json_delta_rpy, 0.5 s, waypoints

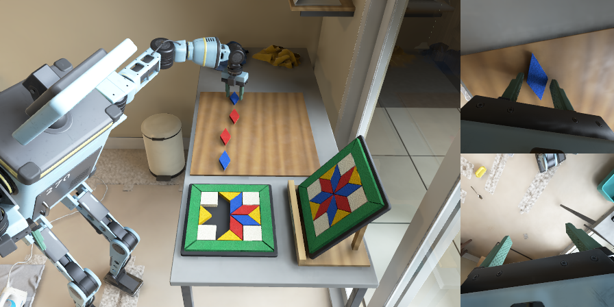R 332 -317 251, 0 0 -100, 20 98 0, 110. L 253 803 32, 0 0 -100, 99 12 0, 54. Base. Camera 977 -474 988, -38 64 -67, 86 51 0

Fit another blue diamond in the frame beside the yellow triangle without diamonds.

{"right": {"position": {"x": -0.2, "y": -0.2, "z": 0.0}}, "left": {"position": {"x": 0.1, "y": -0.1, "z": -0.9}, "rotation": {"roll": 0.1, "pitch": -0.1, "yaw": 0.0}, "grip": 0.43}, "base": {"forward": 0.1, "left": 0.2, "turn_left": 0.0}}
